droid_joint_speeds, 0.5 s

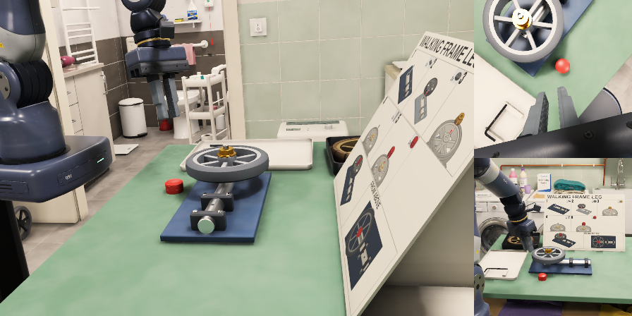R joints 1 17 105 -13 47 32, 450 -45 993, 20 -17 -97, -43 -90 7, 16. Torso joints 497. Base. Camera 869 -825 1170, -33 89 -30, 94 32 -7

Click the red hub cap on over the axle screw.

[0.37, 0.17, 0.28, 0.42, -0.71, -0.98, 0.44, 0.000, 0.000, 0.000, 0.000]
